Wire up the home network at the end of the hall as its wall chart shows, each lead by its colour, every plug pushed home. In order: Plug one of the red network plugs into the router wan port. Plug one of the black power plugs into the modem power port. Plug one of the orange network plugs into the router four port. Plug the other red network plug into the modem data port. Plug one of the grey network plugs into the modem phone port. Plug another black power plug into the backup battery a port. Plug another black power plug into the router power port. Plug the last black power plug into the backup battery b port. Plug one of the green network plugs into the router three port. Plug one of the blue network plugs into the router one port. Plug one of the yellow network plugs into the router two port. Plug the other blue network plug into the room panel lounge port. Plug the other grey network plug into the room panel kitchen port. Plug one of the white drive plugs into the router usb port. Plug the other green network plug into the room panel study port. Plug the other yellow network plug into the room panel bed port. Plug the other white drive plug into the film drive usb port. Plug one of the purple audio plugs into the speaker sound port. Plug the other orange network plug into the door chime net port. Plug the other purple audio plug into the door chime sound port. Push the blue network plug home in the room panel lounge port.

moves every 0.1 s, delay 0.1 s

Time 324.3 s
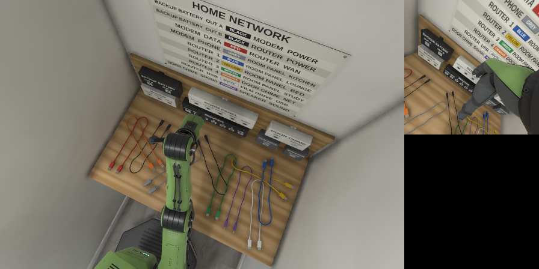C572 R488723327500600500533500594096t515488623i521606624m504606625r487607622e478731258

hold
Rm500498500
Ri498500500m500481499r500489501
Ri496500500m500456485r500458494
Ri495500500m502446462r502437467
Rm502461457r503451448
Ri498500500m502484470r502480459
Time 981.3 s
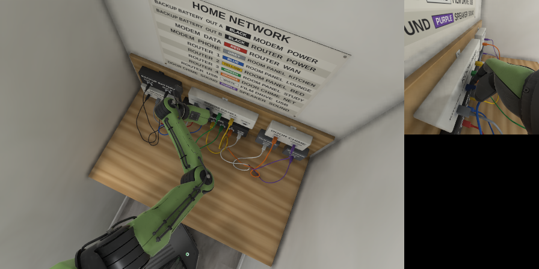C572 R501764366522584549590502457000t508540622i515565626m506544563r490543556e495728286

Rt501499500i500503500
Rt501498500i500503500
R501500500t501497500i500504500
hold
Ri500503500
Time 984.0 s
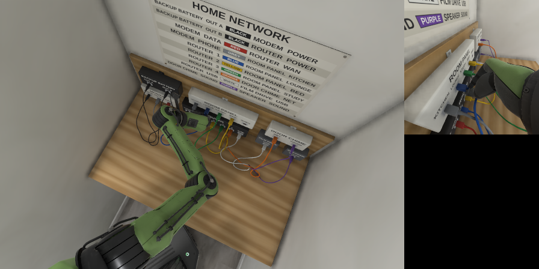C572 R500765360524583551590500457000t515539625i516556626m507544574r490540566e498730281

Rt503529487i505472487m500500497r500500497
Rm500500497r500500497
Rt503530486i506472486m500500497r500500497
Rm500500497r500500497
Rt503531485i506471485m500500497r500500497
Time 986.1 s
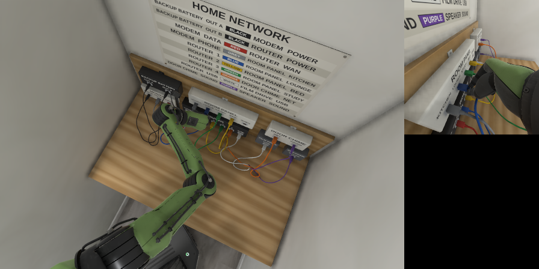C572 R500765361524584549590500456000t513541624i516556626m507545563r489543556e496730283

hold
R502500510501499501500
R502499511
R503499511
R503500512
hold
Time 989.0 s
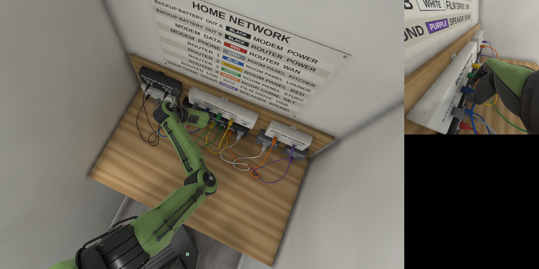C572 R501763363524583550590500457012t515528624i515566625m506544573r490540566e497728284

hold
hold
hold
hold
hold
R498504494500501500500
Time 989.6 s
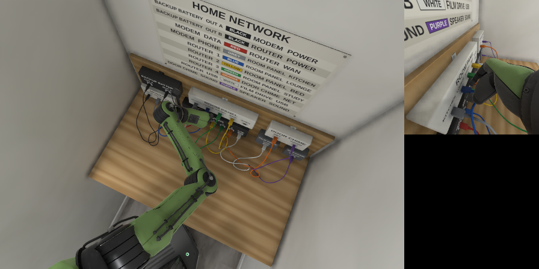C572 R501763363524583550590500457011t515528624i515565625m506543574r490540566e497728284

R496508490499502501500
R496507492
hold
R500500499500500500500
Rt500503500i500497500
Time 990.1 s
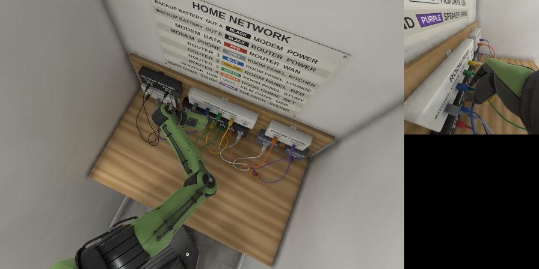C572 R500765360524583549590500455011t516528624i515565625m506543574r490540566e497730282

Rt500504500
Ri500496500
Rt499504500i500496500
Rt499504500i500496500
Rt499504500i500496500
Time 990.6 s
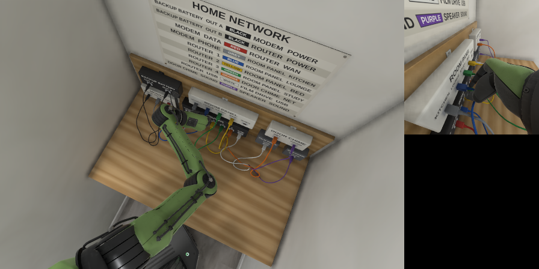C572 R500765360525583549590500455004t515533624i516561625m506544574r490540566e497730282

Rt500504500i501496500
R500500500t500504500i501495500
Rt500505500i500501500
Rt500505500
Rt500504498i501494498
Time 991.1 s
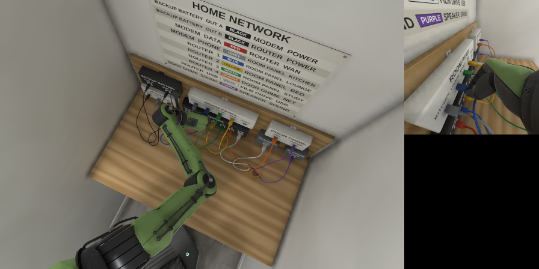C572 R500765360525583549590500455000t515539625i516559626m506544574r490540566e497730282

Rt501514494i503482494m500500497r500501498
Rt503524489i505472488r500500497
Rt503528486i505471485m500500497r500500497
Rm500500497r500500497
Rm500500497r500500497
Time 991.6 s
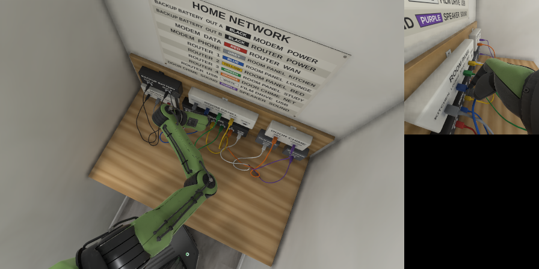C572 R500765360525583549589500455000t516540624i517555625m506544570r490540562e497730282

Rm500500497r500500497
Rm500500497r500501497
Rm500500497r500501497
hold
R500500502t504534482i507466480m500500497r500501498
R500500504t504535481i507465479
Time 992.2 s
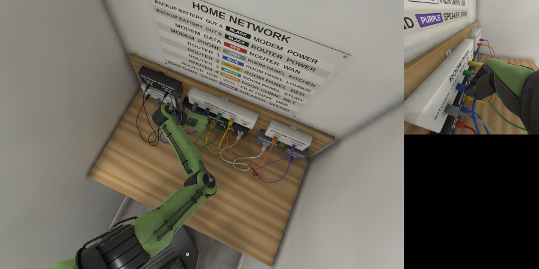C572 R500765360525583549589500455000t516540624i517555625m506544566r490541557e497730282

R500500504500500501500t505536480i508464478m500501498r500501499
Rm500501498r500501499
Ri508464478
R500501503
hold
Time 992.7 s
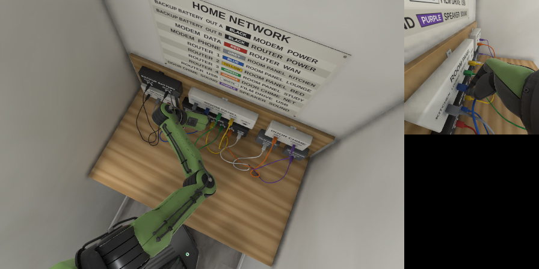C572 R500765360524584549589500455000t515540624i516555625m506545563r490543556e496730283

R501500504
R501501505
R501501507
R502501509500499501500
R502501509
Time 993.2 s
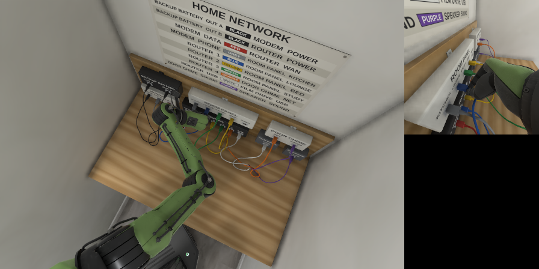C572 R500765361524584549589501455000t514541624i516555625m506545562r490543556e496730283

hold
hold
R502501509
R503500511
R503500512
hold
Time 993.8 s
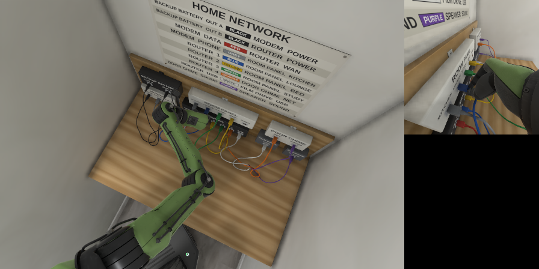C572 R500765361524584548589501455000t512541623i516556625m506545562r490543556e495730284

R503501512
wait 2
R502501513501498501500
R502501514
R503501515
hold
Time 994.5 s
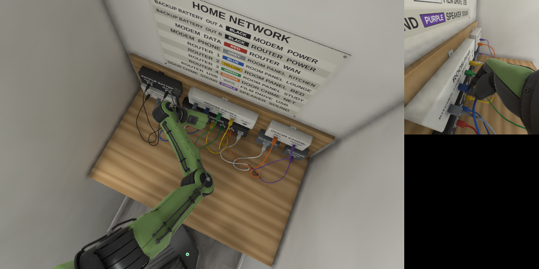C572 R500765361523585547589501454000t512542623i516556626m506545562r490543556e494730284

hold
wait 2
R503501514501498501500
R503501513t507526487i506469484m500500502r500499502
Rt505505497i502490495m500498504r500498506
R503502513501498501500t504489501i500506499m500499507r500498506
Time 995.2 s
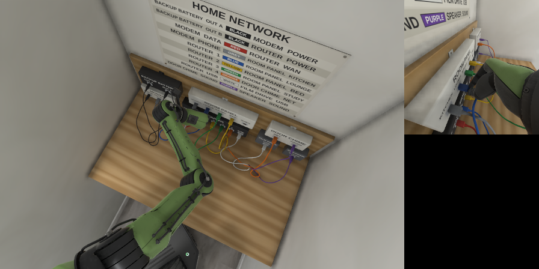C572 R500765361524585547589501454000t511542623i516557626m506545564r490542557e494729285

Rt504486502i499508500r500499506
Rt503485502i499508500m500500503r500499505
Rt500493501i499506501m500500502
R505501509t500499500m500500502r500500502
R505497506502498499500i500503501m500500502
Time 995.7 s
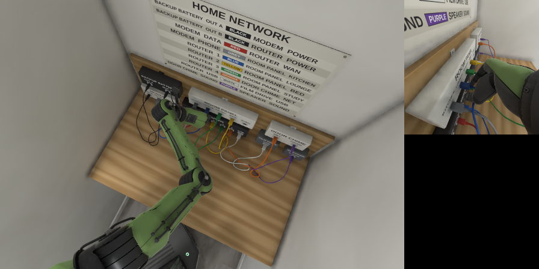C572 R499765363523585547589501455012t515527625i515565625m506544571r490540565e494729285

R504492503504497498500m500500502
R501487497507494496500m500500502
R494484486509491495500i500499500m500500502
R485476474513488494500i500497500
R477471469516484496500t499495500i500502500
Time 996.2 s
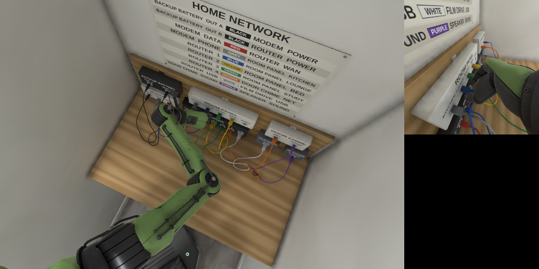C572 R498758360523578558593500463013t516528624i515568626m507544574r490540566e504726278

R465472474514479499500t499486500i500511500
R458476482509478503500t500479500i500520500
R465483488505483503500t500475500i500524500
R477490492502490502500t500476499i500523499
R487495495501495501500t500481498i500518497
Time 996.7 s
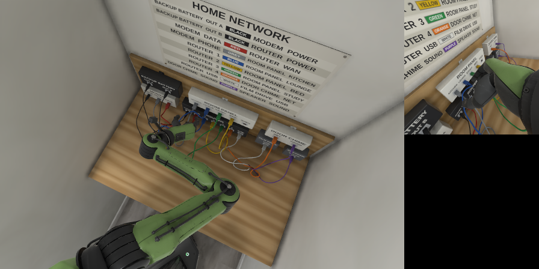C572 R482746350502565576600505494043t515507625i515587626m507544574r490540566e514719273

R493498497501497501500i500510498
R497499499
R499500500500499500500t500498500
R498500500
hold
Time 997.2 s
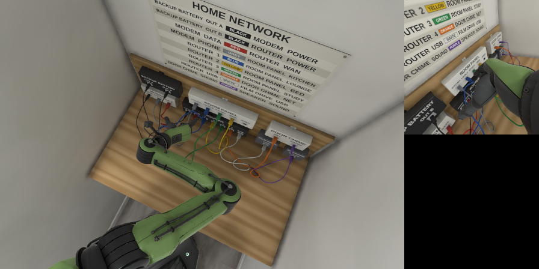C572 R478744348496564576600506500071t515488623i515606624m507544574r490540566e515718273

R498499499
R498499499500499500500
R497499498501498500500
R495498498501498501500
R491495496501496501500
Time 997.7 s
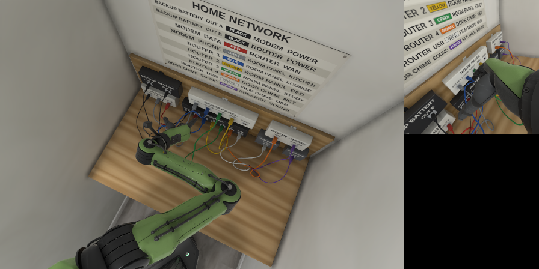C572 R477744348494564577600506502072t515488623i515605624m507544574r490540566e515718273

R487493494501494501500
R483492490502492502500
R482492488502491502500
R488494492501494501500
hold
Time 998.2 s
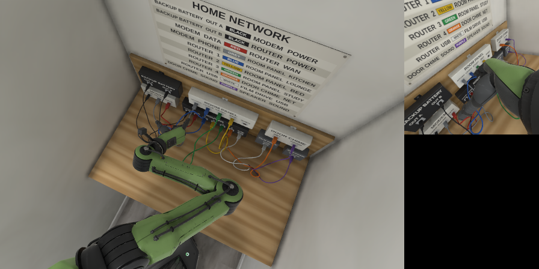C572 R469740343483562577599509515072t515488623i515605624m507544574r490540566e517715272

hold
hold
hold
R500500499
hold
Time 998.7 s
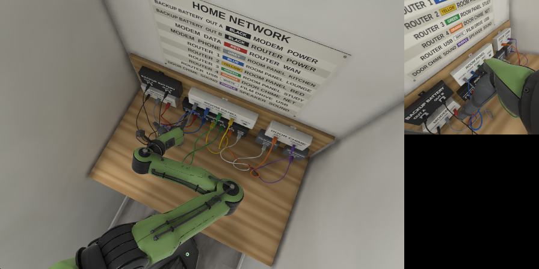C572 R468740343482562577598509515072t515488623i515605624m507544574r490540566e517715272

hold
hold
hold
hold
hold
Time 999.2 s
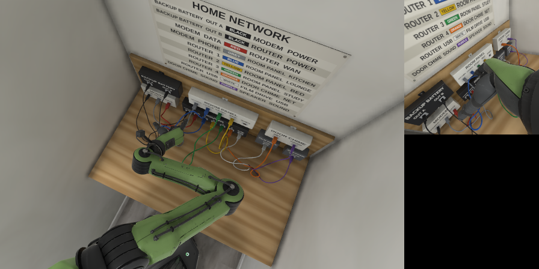C572 R469740343482562577598509515072t515488623i515605624m507544574r490540566e517715272

hold
hold
hold
hold
hold
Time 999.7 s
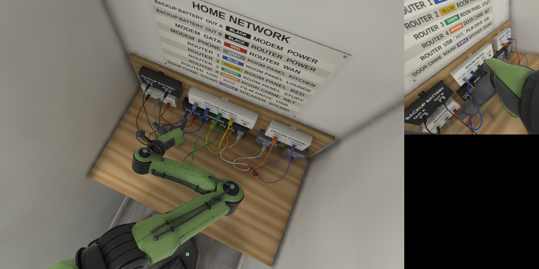C572 R469740343482562577598509515072t515488623i515605624m507544574r490540566e517715272

done
